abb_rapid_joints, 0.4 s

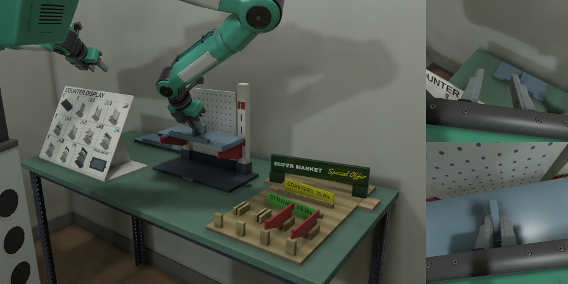R joints 39 70 -96 124 1 -67 -70, 400 -379 150, 53 -22 -82, -38 -93 0, 11. L joints 62 24 -101 127 -2 -103 -81, 495 37 335, 86 1 -51, 0 -100 -1, 42. Torso joints 832. Base. Camera -771 -791 478, 91 28 -29, 29 -96 -2
T_ROB_R: MoveAbsJ [39.2,70.3,-95.9,124.4,1.1,-66.6,-70.2], vmax, fine, tool0;
T_ROB_R: g_MoveTo 11.3;
T_ROB_L: MoveAbsJ [62.0,24.3,-101.2,127.2,-2.4,-103.2,-80.7], vmax, fine, tool0;
T_ROB_L: g_MoveTo 42.5;
Set_torso [831.9];
Set_base [0.0,0.0,0.0];

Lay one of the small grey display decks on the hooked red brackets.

T_ROB_R: MoveAbsJ [39.2,69.7,-95.8,122.8,1.1,-65.5,-70.4], vmax, fine, tool0;
T_ROB_R: g_MoveTo 0.0;
Set_base [0.1,0.2,0.0];
